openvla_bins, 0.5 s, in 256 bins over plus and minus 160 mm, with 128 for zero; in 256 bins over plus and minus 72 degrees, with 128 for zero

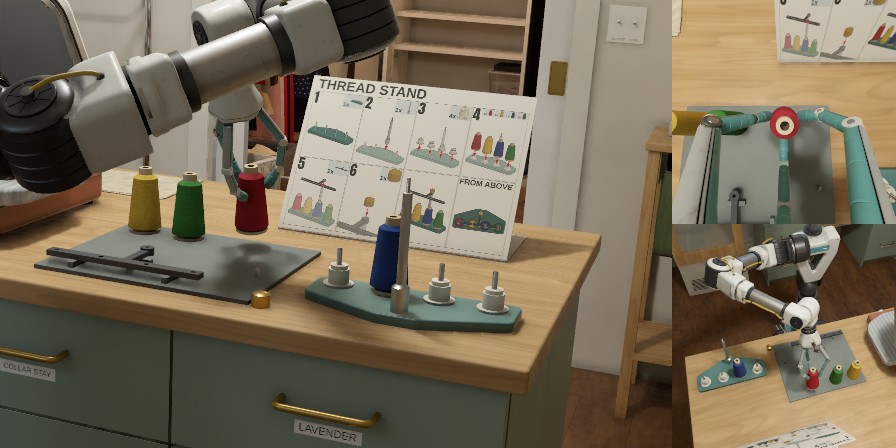R -141 -64 1825, 9 78 62, 64 43 -64, 40, tips 0 -26 199, 24 15 199, -22 13 199. Base. Camera 1414, 6 -97 -25

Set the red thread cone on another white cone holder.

214 131 86 124 147 135 37 128 128 128 128 126 128 128 128 128 128 128 128
